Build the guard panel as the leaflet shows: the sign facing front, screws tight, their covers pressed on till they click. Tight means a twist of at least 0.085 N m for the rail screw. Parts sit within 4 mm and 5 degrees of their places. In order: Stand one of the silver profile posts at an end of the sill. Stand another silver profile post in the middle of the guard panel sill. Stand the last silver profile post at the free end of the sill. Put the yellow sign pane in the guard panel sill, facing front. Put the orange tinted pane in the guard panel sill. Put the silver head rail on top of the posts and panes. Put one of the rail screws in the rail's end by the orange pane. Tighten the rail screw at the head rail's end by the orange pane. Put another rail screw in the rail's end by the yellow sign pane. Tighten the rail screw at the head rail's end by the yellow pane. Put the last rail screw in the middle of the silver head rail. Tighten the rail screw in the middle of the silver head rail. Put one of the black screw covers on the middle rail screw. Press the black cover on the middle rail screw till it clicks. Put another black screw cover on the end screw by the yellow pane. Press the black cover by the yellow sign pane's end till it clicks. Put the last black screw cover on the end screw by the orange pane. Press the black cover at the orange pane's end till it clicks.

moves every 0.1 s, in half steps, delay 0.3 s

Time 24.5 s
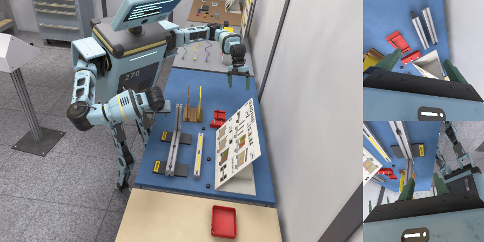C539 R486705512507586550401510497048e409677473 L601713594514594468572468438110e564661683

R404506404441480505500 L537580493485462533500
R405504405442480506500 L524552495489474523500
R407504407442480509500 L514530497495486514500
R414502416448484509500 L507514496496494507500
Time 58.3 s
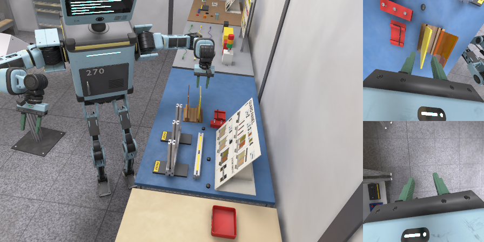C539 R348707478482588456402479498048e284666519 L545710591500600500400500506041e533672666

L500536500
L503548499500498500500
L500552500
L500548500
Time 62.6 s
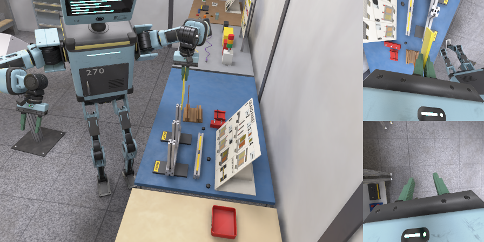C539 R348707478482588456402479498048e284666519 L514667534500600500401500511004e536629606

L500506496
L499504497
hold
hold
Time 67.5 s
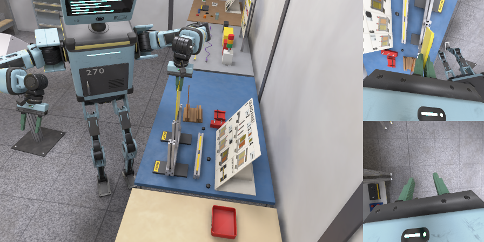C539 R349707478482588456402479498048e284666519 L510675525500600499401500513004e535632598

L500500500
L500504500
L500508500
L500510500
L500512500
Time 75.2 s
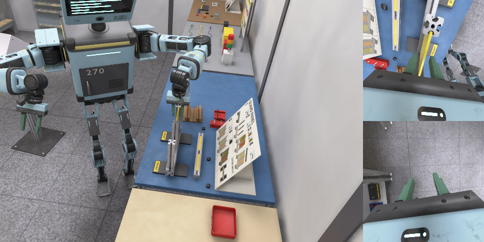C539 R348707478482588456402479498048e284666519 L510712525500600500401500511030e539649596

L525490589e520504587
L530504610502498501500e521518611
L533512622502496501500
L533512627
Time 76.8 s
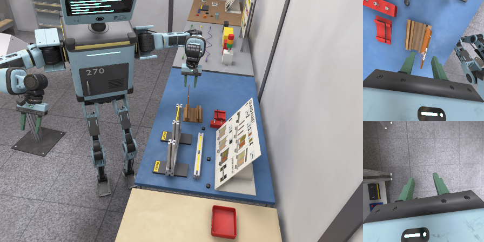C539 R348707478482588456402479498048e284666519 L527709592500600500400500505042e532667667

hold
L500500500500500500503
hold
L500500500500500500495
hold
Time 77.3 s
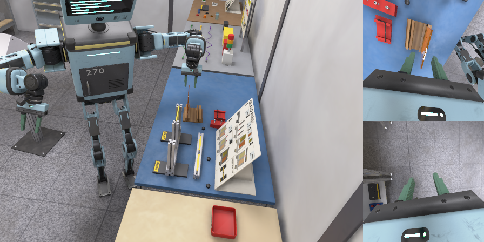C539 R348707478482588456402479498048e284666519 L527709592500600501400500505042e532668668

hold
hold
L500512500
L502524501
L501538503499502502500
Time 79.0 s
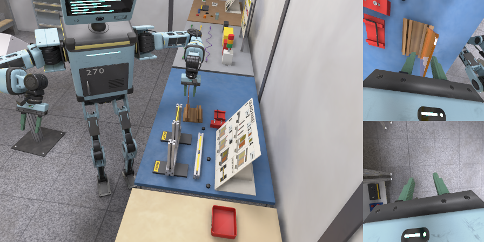C539 R348707478482588456402479498048e284666519 L528726592500600500400500506040e531668669

hold
hold
hold
hold
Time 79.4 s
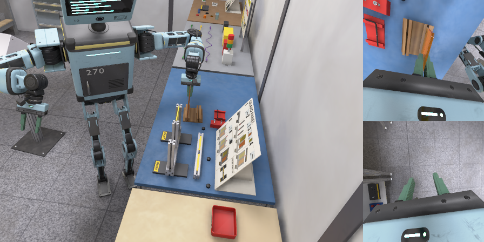C539 R348707478482588456402479498048e284666519 L528726592500600500400500506004e531668669

L500494500
L500488500
L500478500
L500470500
L500462500
L500456500
L499450493
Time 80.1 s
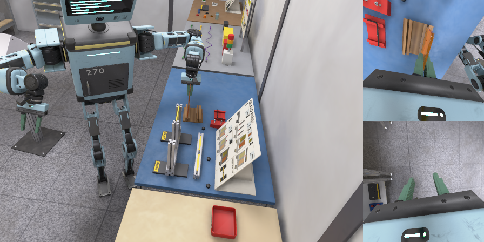C539 R349707478482588456402479498048e284666519 L528723592500600500400500506004e531668670

L498444484
L495434472
L490422457500502500500
L487412443
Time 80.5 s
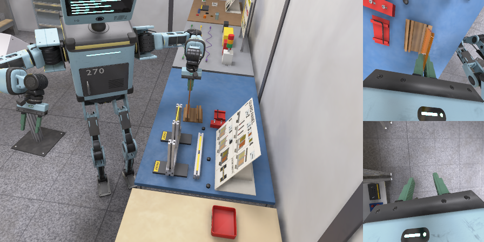C539 R348707478482588456402479498048e284666519 L527714592500600499400500506004e532667669

L487404434
L486400429500502500500
L485402428e520438406
Re497492501 L482410425500502500500e510434409
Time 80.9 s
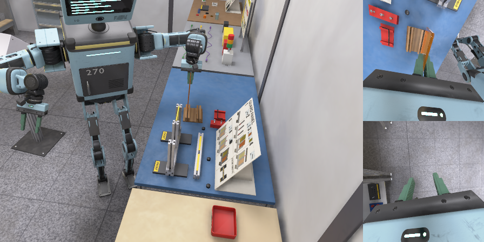C539 R349707478482588456402479498048e284666519 L526697583500600500400500507004e538661657

L480420418e502432408
Re501510498 L481444407500502500500
L479458396
L478482389500502500500
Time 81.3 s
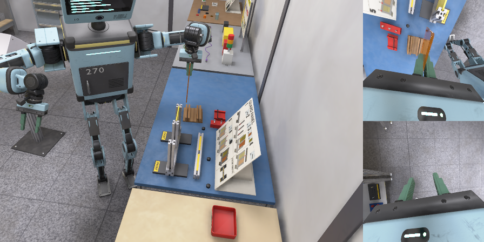C539 R349707478482588456402479499048e284664519 L522676567500600500400500508004e543648637

L474492381
L474500376498502499500e466470390
L475502379e459474396
L475502379498502499500e452484393
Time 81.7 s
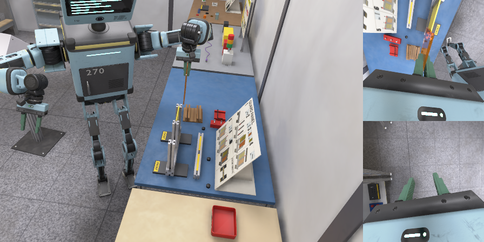C539 R348707478482588456402479498048e284666519 L518667545500600501400500509004e541638614

L475504379e442488395
L476506381
L479508391498502499500
L483512412
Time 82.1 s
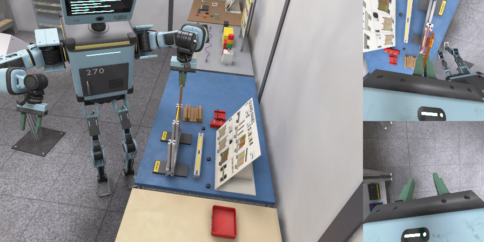C539 R348707478482588456402479498048e284665519 L512667519500600501401500510004e532632590

L488516436
L496514464
L501510483
L502508496500500500500
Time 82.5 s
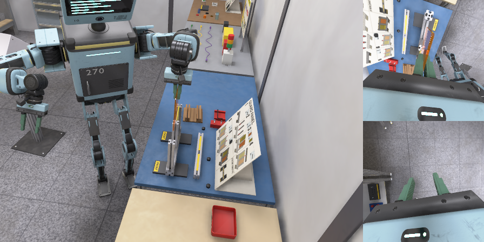C539 R348707478482588456402479498048e284665519 L507668496500600500401500511004e517632570

L501506498
hold
hold
hold
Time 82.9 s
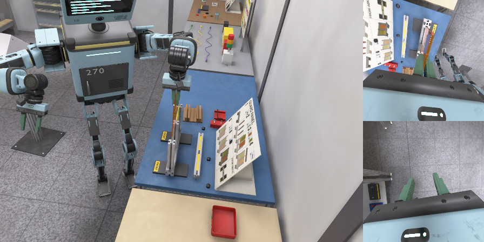C539 R349707478482588456402479498048e284665519 L506671490500600500401500511004e513633565

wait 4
L500500500
L502504501
L502506501
L503506499
L501506498
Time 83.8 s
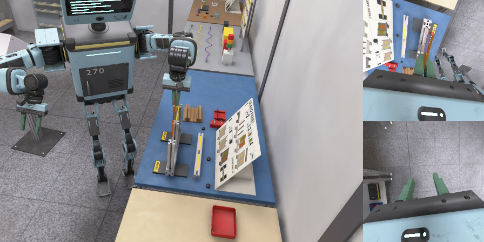C539 R348707478482588456402479498048e284665519 L506671490500600500401500511004e513634565

L500508500
L500508500
L500508500
L500508500
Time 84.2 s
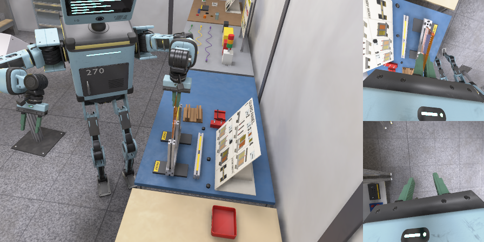C539 R348707478482588456402479498048e284665519 L506673490500600500401500511004e513634565

L500510500
L500510500
L500508500
L500508500
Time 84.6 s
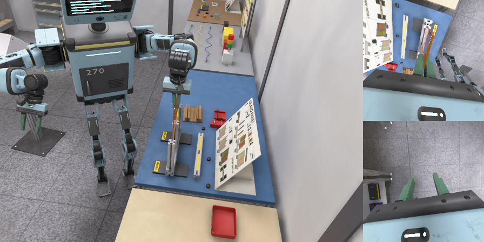C539 R348707478482588456402479498048e284665519 L507675490500600500401500511004e514635565

L500508500
L500506500
hold
hold
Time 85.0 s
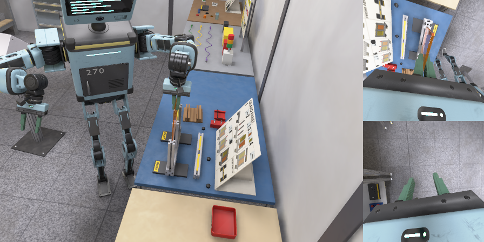C539 R348707478482588456402479498048e284665519 L506677490500600500401500511004e515637566

hold
L500504500
L500510500
L500522500
L500536500
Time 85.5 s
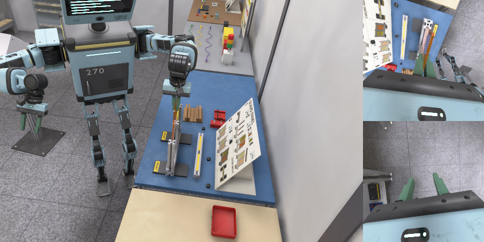C539 R348707478482588456402479498048e284665519 L506677490500600500401500511004e515637566

L500550500
L500558500
L500562500
L499564502
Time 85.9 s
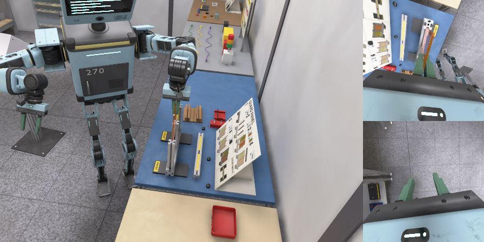C539 R348707478482588456402479498048e284665519 L506684490500600500401500512004e516639566

L500564500498500499500
L500564500
L500560500
L500558500501500498500
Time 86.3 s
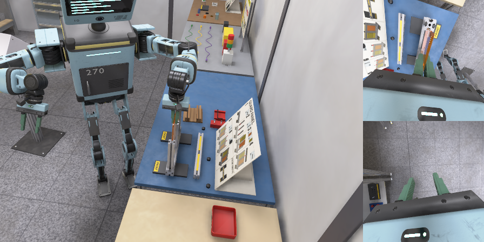C539 R348707478482588456402479498048e284665519 L506698490500600500401500512004e519646566

L500550500
L500542500
L500532500
L500522500
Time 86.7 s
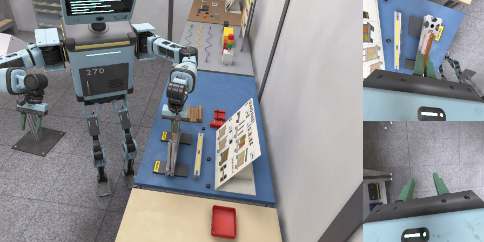C539 R348707478482588456402479498048e284665519 L506711490501600500401501511004e520653566

L500512500
L500508500
L500506500
hold
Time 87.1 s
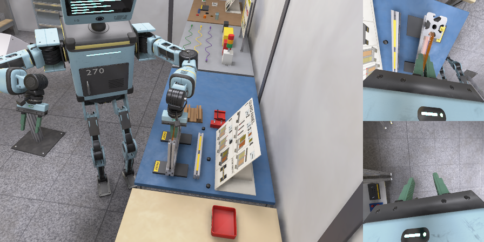C539 R349707478482588456402479498048e284665519 L506717490500600500401501512004e521657566

hold
L500500500
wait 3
L500500500500500500526
hold
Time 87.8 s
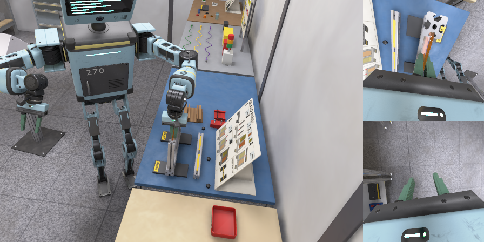C539 R348707478482588456402479498048e284665519 L506718490501600499401501512004e521658566

hold
hold
L500498500
L500492500
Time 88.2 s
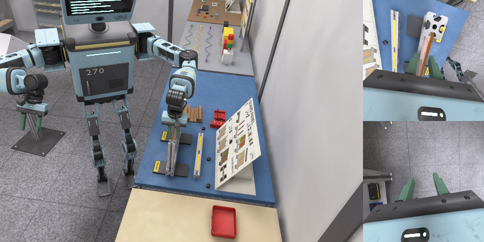C539 R348707478482588456402479498048e284665519 L506718490501600499401501512030e521658566

L500482500
L500468500
L504456502500500500510
L515450506
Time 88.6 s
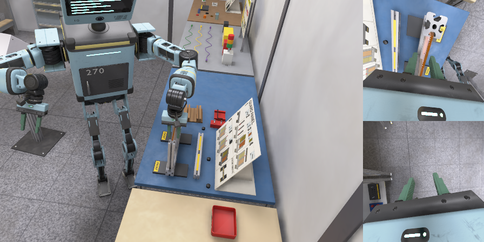C539 R348707478482588456402479498048e284665519 L506717490501600500401501512030e521657566

L531456515500500500520
L553466524
L571486532500502500513e530490537
L582514537e534504543
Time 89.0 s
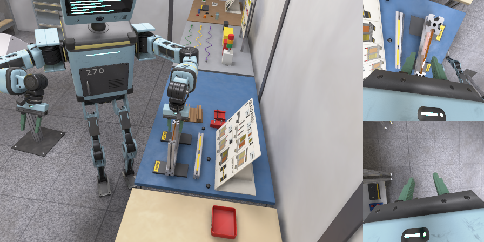C539 R348707478482588456402479498048e284665519 L508707491501600499401501511047e521654567

L578544535e531520539
L566576530502500501500e524534530
L550598521e516544520
L535614515e508554512
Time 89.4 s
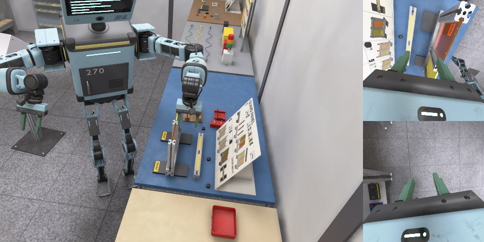C539 R348707478482588456402479498048e284665519 L524707498501600499401501512068e527652575

L528614512e502552505
L523608512e497548501
L518588508
L513554505
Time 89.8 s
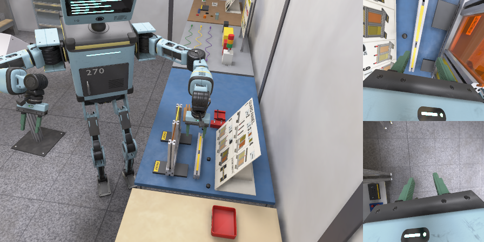C539 R348707478482588456402479498048e284665519 L534728503500600500401500513068e531661579

L507530503
L504514502
L500508500
L500504500
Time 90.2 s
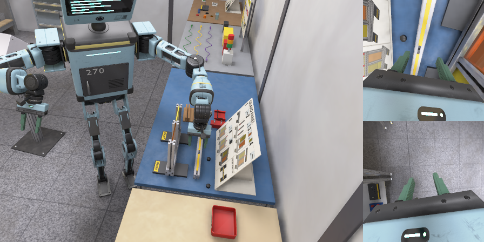C539 R349707478482588456402479498048e284665519 L537745504500600500401500513068e530670579

hold
hold
L500500500
hold
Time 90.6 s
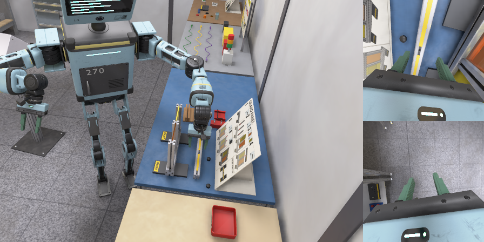C539 R348707478482588456402479498048e284665519 L538746504500600500401500513068e530671579

hold
L500508500
L500520500499502502500
L501532498
L501540498
L500544500
L500540500
L500532500
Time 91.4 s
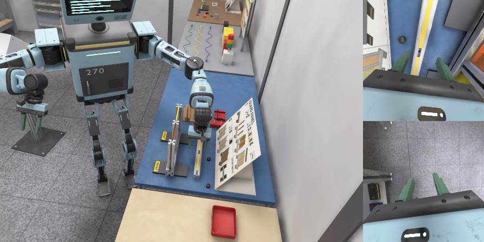C539 R348707478482588456402479498048e284665519 L538750504500600500401500513068e529674578

L500520500
L500510500
hold
hold
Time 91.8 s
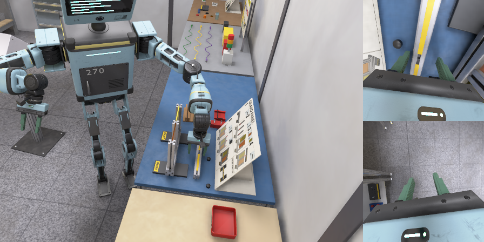C539 R348707478482588456402479498048e284665519 L538759504500600500401500513068e527678577

L500500500500500500460
L500500500500500500460
L500500500500500500460
L500500500500500500460
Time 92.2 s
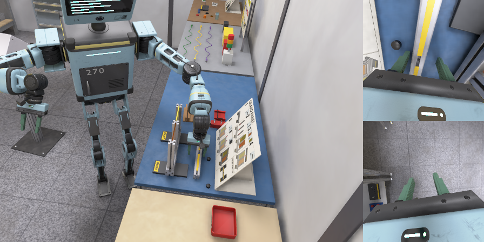C539 R348707478482588456402479498048e284665519 L538760504500600500401500514068e527679576

L500500500500500500470
hold
hold
hold
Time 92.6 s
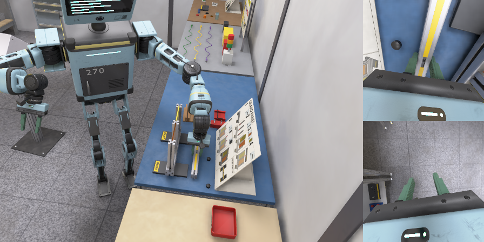C539 R349707478482588456402479498048e284665519 L538760504500600500401500514029e527679576

L500492500
L500484500
L500468500e509478504
L498456499e511470505
L496436500
L493422501
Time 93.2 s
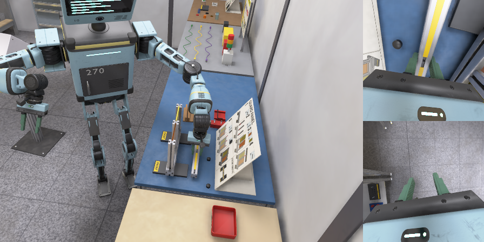C539 R349707478482588456402479498048e284665519 L538758504500600500401500513029e527678577

L490404502
L484396502
L482386501500498500500e511444511
L480384502e507442505
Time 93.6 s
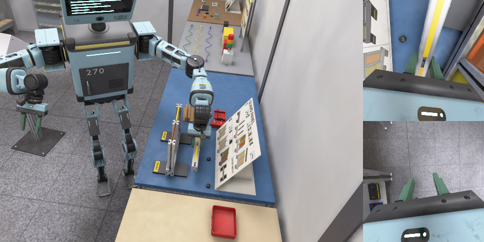C539 R349707478482588456402479498048e284665519 L537744504500600500401500513029e530671579

L478384501e502446505
L475386503e499448502
L464400504
L448420506
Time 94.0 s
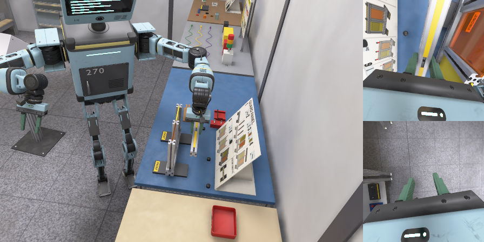C539 R348707478482588456402479498048e284665519 L533719505500600500401500512029e533660582

L432448506500498500500
L422472506
L428496506
L441508506
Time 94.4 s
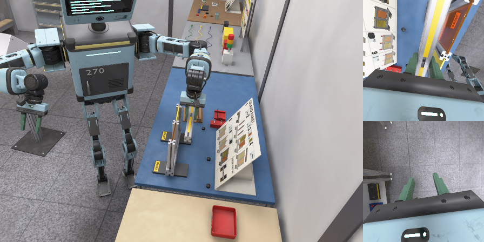C539 R349707478482588456402479498048e284665519 L523700506500600499401500512029e533650583

L465512505
L486510503
L496506500e500496500
hold
